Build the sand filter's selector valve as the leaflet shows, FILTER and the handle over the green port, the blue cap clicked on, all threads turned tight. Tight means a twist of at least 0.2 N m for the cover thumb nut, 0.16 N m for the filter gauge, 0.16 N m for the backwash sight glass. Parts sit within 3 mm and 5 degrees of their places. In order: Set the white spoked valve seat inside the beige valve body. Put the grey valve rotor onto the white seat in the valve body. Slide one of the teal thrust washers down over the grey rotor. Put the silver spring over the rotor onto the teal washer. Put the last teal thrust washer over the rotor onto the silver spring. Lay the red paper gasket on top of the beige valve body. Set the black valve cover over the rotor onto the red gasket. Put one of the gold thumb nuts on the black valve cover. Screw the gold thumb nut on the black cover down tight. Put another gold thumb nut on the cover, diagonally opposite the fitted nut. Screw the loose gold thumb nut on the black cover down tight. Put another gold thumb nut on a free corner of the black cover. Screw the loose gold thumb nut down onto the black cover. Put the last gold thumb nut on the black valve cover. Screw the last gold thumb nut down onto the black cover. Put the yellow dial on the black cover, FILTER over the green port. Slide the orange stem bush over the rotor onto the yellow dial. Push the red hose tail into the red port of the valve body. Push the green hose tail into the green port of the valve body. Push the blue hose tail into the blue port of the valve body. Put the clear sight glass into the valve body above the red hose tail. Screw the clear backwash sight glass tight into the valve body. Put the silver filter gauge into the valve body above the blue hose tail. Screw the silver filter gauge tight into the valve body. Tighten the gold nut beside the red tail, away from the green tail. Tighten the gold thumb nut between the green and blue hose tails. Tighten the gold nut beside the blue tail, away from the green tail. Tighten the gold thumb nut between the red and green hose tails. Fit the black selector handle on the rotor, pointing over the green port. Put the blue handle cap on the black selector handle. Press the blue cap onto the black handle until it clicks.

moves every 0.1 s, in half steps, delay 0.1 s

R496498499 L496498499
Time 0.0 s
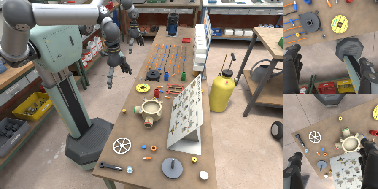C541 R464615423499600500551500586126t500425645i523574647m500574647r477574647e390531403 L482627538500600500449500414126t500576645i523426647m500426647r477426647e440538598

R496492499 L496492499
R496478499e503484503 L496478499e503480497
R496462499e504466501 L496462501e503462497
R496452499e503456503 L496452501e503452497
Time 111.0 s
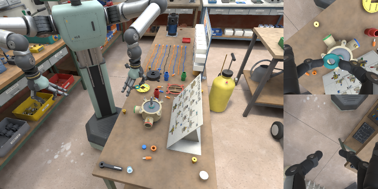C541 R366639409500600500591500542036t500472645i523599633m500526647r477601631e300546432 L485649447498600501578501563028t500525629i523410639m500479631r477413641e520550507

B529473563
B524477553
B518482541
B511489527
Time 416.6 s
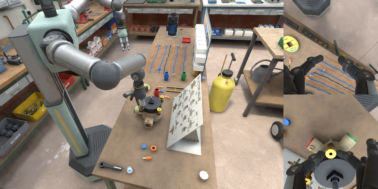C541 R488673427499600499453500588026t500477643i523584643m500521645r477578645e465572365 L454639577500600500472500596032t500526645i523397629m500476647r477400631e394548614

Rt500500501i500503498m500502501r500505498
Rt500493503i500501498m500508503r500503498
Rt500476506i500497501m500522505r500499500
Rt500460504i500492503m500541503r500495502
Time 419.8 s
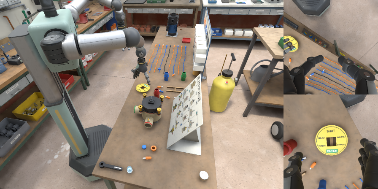C541 R491687516499600499430500572126t500425645i523573647m500573647r477573646e480575453 L454639577500600500472500596032t500526645i523397629m500476647r477400631e394548614

R499520498
R499506498
hold
hold
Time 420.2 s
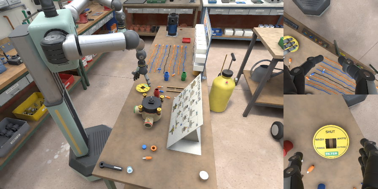C541 R491692517499600499430500571126t500425645i523573647m500573647r477573646e479579455 L454639577500600500472500596032t500526645i523397629m500476647r477400631e394548614

hold
hold
hold
R499496496
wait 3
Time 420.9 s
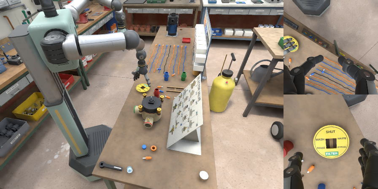C541 R491691516499600499430500571126t500425645i523573647m500573647r477573646e479579455 L454639577500600500472500596032t500526645i523397629m500476647r477400631e394548614

R499516498500502500500
R498534499
R496540499
R499538498501502498500
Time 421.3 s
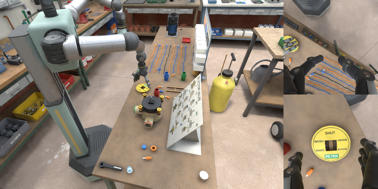C541 R491696517499600499431500572126t500425645i523573647m500573647r477573646e478582456 L454639577500600500472500596032t500526645i523397629m500476647r477400631e394548614

R499540498
R498538499
R498526499
R499514498
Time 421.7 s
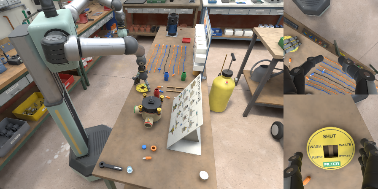C541 R491705517499600499431500573126t500425645i523573647m500573647r477573646e477588458 L454639577500600500472500596032t500526645i523397629m500476647r477400631e394548614

hold
R499500498
Rt500501500i500498500m500499500r500498500
R499500498t500504500i500495500m500495500r500494500
Rt500508500i500492500m500492500r500491500
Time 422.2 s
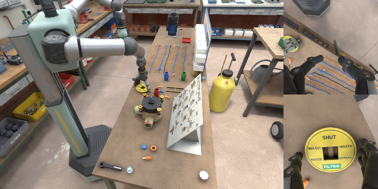C541 R491706517500600499431500572126t500426645i523572647m500572647r477572647e476589458 L454639577500600500472500596032t500526645i523397629m500476647r477400631e394548614

Rt500510500i500490500m500490500r500490500
Rt500510500i500496500m500496500r500495500
Rt500505500i500496500m500496500r500496500
Rt500498500i500501500m500498500r500500501
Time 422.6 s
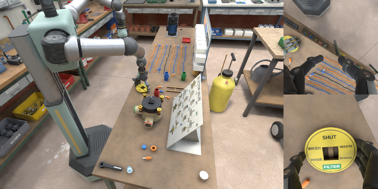C541 R491706517500600499431500572113t500435645i523563647m500565647r477562647e476590458 L454639577500600500472500596032t500526645i523397629m500476647r477400631e394548614

Rt500501501i500498500m500494501r500498500
Rt500507503i500496501m500493502r500496501
Rt500510503i500495501r500495501
Rt500512502i500493501m500492501r500493501
Rr500494500
Rm500491501
Ri500495500
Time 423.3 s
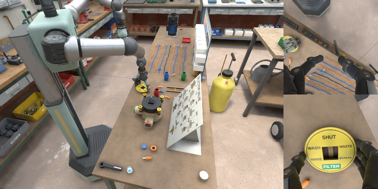C541 R491706517500600499431501572111t500434646i523559647m500563647r477559647e476589458 L454639577500600500472500596032t500526645i523397629m500476647r477400631e394548614

Rm500492501
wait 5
R499496498
R499486498
R499474498
R499458498
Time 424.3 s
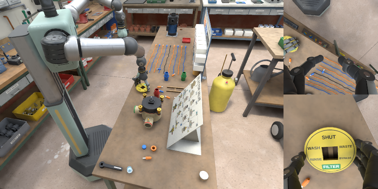C541 R491705517500600499431500572111t500434646i523559647m500563646r477558647e476589458 L454639577500600500472500596032t500526645i523397629m500476647r477400631e394548614

R497446497
R497444497
R499448498e505464495
R499466498
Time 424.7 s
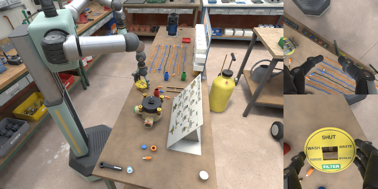C541 R491694517500600499431500572111t500434646i523559647m500563646r477558647e479582455 L454639577500600500472500596032t500526645i523397629m500476647r477400631e394548614

hold
hold
R499498498
R498494493500498500500
R502472478500480500500
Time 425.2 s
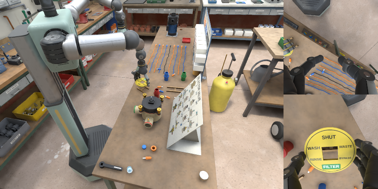C541 R491691517500600499431500573111t500434646i523559647m500563646r477558647e479579455 L454639577500600500472500596032t500526645i523397629m500476647r477400631e394548614

R505448458502460501500
R509428442502444501500
R509416432500434500500
R510410428500430500500e505410439
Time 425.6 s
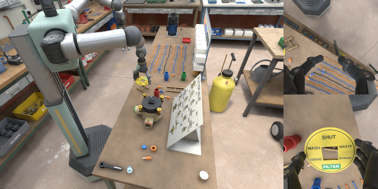C541 R492682510500600500415500552111t500434646i523559647m500563646r477558647e482570446 L454639577500600500472500596032t500526645i523397629m500476647r477400631e394548614

R510410428500428500500
R510414428499428502500
R512422422498430501500
R515432411500428500500
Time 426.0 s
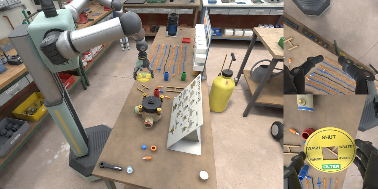C541 R495663495500600500400500501111t500434646i523559647m500563646r477558647e483551431 L454639577500600500472500596032t500526645i523397629m500476647r477400631e394548614

R515448403500428500500
R516464397500428500500e489488400
R520480392500428500500e492516397
R520494390500430500500e487524398
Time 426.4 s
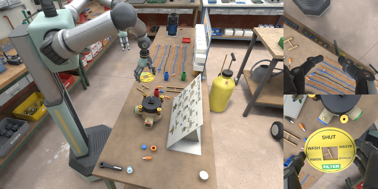C541 R499651475500600500414500450111t500434646i523559647m500563646r477558647e479541411 L454639577500600500472500596032t500526645i523397629m500476647r477400631e394548614

R520498390501428498500e480526402
R517502395499430498500e476526409
R515506403499436498500
R512514422498448499500
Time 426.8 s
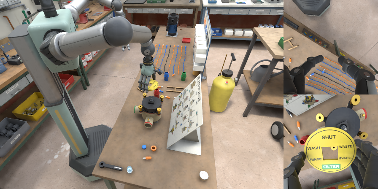C541 R504651451500600501450501413111t500434646i523559647m500563646r477558647e475546389 L454639577500600500472500596032t500526645i523397629m500476647r477400631e394548614

R510524445498464499500e491528465
R505530472500482500500e501536482
R501536490
R500534500
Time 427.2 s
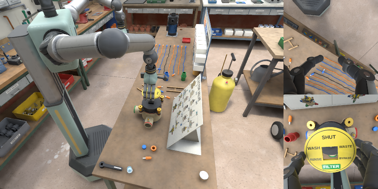C541 R506656438500600501477501403111t500434646i523559647m500563646r477558647e472552380 L454639577500600500472500596032t500526645i523397629m500476647r477400631e394548614

R498536501e511528507
R498536501e510536503
R496534499e508532502
R499520498501500498500
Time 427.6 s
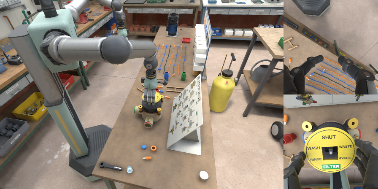C541 R506664438499600501477501403111t500434646i523559647m500563646r477558647e474558380 L454639577500600500472500596032t500526645i523397629m500476647r477400631e394548614

hold
hold
hold
hold
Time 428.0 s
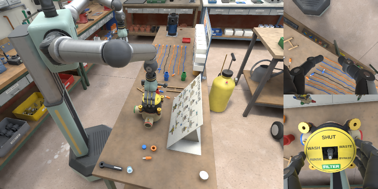C541 R506667438500600501477501403111t500434646i523559647m500563646r477558647e474560380 L454639577500600500472500596032t500526645i523397629m500476647r477400631e394548614

hold
R498498501
hold
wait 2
R496510499
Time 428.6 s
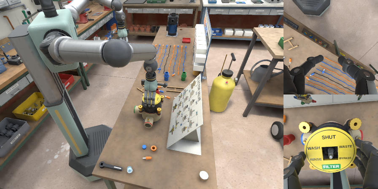C541 R506667439500600501477501403111t500434646i523559647m500563646r477558647e474560380 L454639577500600500472500596032t500526645i523397629m500476647r477400631e394548614

R494520498
R496518499
R498512499
R498510499
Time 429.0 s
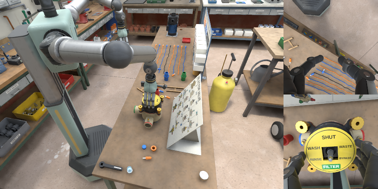C541 R506670439500600501477501403111t500434646i523559647m500563646r477558647e475561381 L454639577500600500472500596032t500526645i523397629m500476647r477400631e394548614

R498508499
Rt500510502m500491502
hold
R499502498
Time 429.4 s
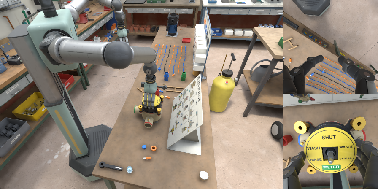C541 R506671439500600501477501403111t500434646i523559647m500563646r477558647e475562381 L454639577500600500472500596032t500526645i523397629m500476647r477400631e394548614

R499500498
hold
R498504499
R498506499t500507501i500497501m500494501r500497501
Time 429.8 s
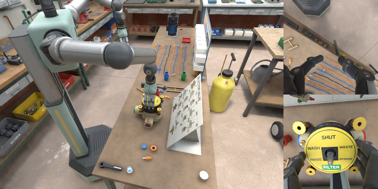C541 R506672438500600501477501403110t500434646i523559647m500562647r477558647e475562381 L454639577500600500472500596032t500526645i523397629m500476647r477400631e394548614

R498504499499500502500t500503500i500499500m500498500r500499500
Rt500496499i500502499m500504499r500502499
R498500499500500500500t500494499i500503499r500503499
Ri500504500m500504500r500504500
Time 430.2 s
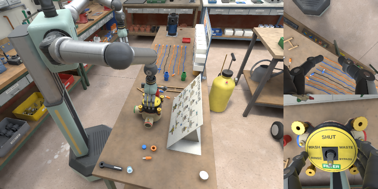C541 R506673438499600501477500403105t500437646i523557647m500560647r477556647e475563381 L454639577500600500472500596032t500526645i523397629m500476647r477400631e394548614

Rt500496499i500505500m500504500r500505500
Rt500494499i500508500m500506500r500509500
Rt500493499i500510500m500508500r500511500
Rt500495500m500505500
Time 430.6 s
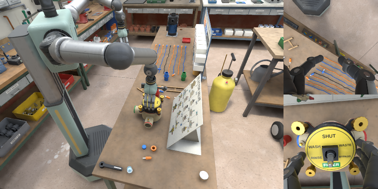C541 R506673438500600501477501403116t500432645i523563647m500566646r477562647e475563381 L454639577500600500472500596032t500526645i523397629m500476647r477400631e394548614

Ri500504500
hold
hold
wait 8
R496482499
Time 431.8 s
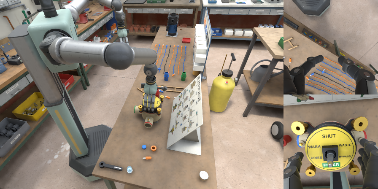C541 R506673438500600501477501403126t500427645i523571646m500571646r477571647e475563381 L454639577500600500472500596032t500526645i523397629m500476647r477400631e394548614

R496462499
R498450499
R498446499
R498446499
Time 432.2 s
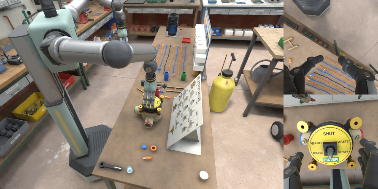C541 R505667438500600501477501403126t500427645i523571646m500571646r477571647e474560380 L454639577500600500472500596032t500526645i523397629m500476647r477400631e394548614

R499448498
R499468498
R498488499
hold
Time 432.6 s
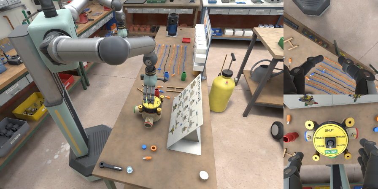C541 R506657438500600501477501403126t500427645i523571646m500571646r477571647e472556378 L454639577500600500472500596032t500526645i523397629m500476647r477400631e394548614

hold
R498498499
Ri500505499r500505498
Rt500499500i500515494m500501500r500515494
Rt500498500i500523489m500502500r500520491
Rt500498500i500520489m500503500r500523488
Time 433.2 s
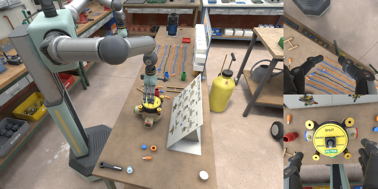C541 R505657438500600501477501403126t500427645i523576645m500571646r477576645e472556378 L454639577500600500472500596032t500526645i523397629m500476647r477400631e394548614

Ri500514491
Ri500511492r500512491
Ri500508494r500507494
hold
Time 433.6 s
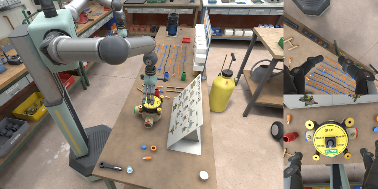C541 R506657438500600501477501403126t500425645i523597633m500574646r477598633e472556378 L454639577500600500472500596032t500526645i523397629m500476647r477400631e394548614

R501498496500504500500t500502500m500497500 Lt500502500m500498500
R516498479500530500500t500505500m500494500e499500498 Lt500505500m500495500
R531500459500560500500t500508500m500491500e494502490 Lt500509500m500492500
R538500448500574500500t500510500m500490500 Lm500493500
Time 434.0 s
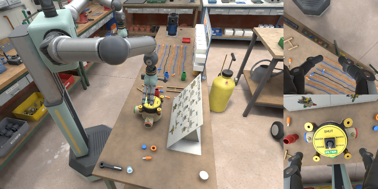C541 R507657437500600501468500405126t500427645i523603629m500571647r477603629e472556378 L454639577500600500472500596035t500527645i523397629m500474647r477400631e394548614

R539498446500576500500t500510499m500490500 Lm500495500
R535498445500578500500t500509499m500489500
R530498442500578500500t500507499m500489500
R516498440500576500500t500506500m500488500
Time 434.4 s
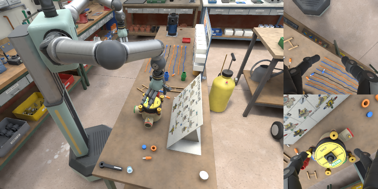C541 R516657425500600501422500438103t500438645i523603629m500559647r477603629e470558373 L454639577500600500472500596049t500534645i523397629m500468647r477400631e394548614

R500498438499576502500t500506500m500488500
R481498439499578502500t500507500m500488500
R467500446500576500500t500508500m500488500e467508460
R457506450500576500500t500509500m500488500
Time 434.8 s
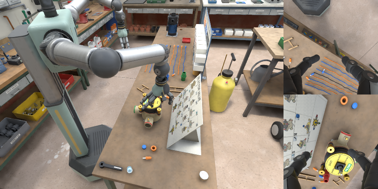C541 R517657412499600501400499491083t500444645i523603629m500545647r477603629e464561366 L454639577500600500472500596049t500535645i523397629m500467647r477400631e394548614

R459512450500578500500t500509500m500495500
R464522449499578502500t500509500m500495500
R471530451499578502500t500509500m500496500
R481538454500578500500t500509500
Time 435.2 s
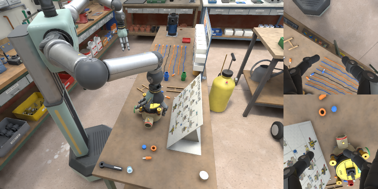C541 R508660401499600500412499547065t500453645i523603629m500536647r477603629e455565356 L454639577500600500472500596049t500535645i523397629m500467647r477400631e394548614

R487544455498576499500t500509500
R491548456500576500500t500504500m500493499
R496550458500576500500t500517497i500498502m500472492r500496504e493512496
R498550458500578500500t500502500i500500499m500501500r500499500
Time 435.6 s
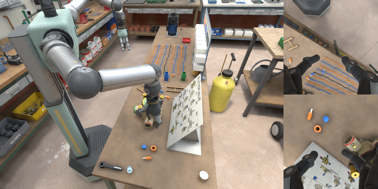C541 R506669391499600500452500588052t500462645i523603629m500532647r477603629e450570351 L454639577500600500472500596049t500535645i523397629m500467647r477400631e394548614

R498550460500578500500t500502500m500504501r500500499
R496552460500578500500t500498501m500515504r500502498
R498552460500576500500i500504496m500508501
R499550465500570500500i500504496r500501500
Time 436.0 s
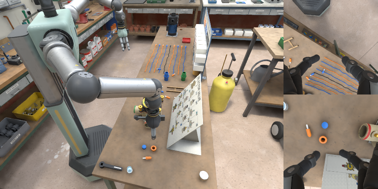C541 R506681382499600500509500600044t500466645i523599632m500528646r477601630e449573351 L454639577500600500472500596049t500535645i523397629m500467647r477400631e394548614

R499548471500560500500i500504496
R498542483498536499500
R497534495
R498520499
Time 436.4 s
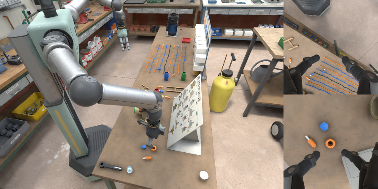C541 R506692375499600499549501587048t500467645i523599633m500532647r477603629e450577352 L454639577500600500472500596049t500535645i523397629m500467647r477400631e394548614

Ri500504496
hold
R498496501501500498500
Ri500504496
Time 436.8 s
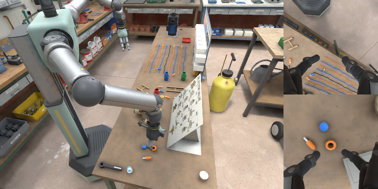C541 R506695375499600499549502587048t500467645i523598633m500532647r477602629e451578352 L454639577500600500472500596049t500535645i523397629m500467647r477400631e394548614

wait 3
Ri500504496
hold
hold
R498516501e512502509
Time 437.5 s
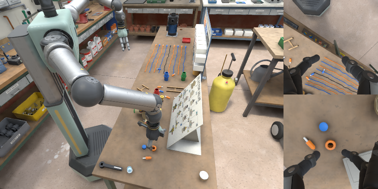C541 R506695375499600499550501587048t500467645i523598633m500532647r477602629e451578352 L454639577500600500472500596049t500535645i523397629m500467647r477400631e394548614

R496534499i500504496e523508516
R496544499
R496542499
R496530499
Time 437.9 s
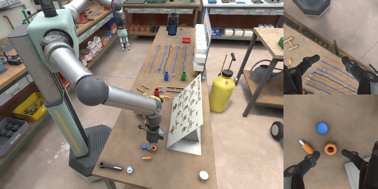C541 R505702375499600499549501587048t500467645i523598633m500532647r477602629e453579354 L454639577500600500472500596049t500535645i523397629m500467647r477400631e394548614

R498514499i500504496
R498504499
hold
hold
Rt500502500i500505495m500498500
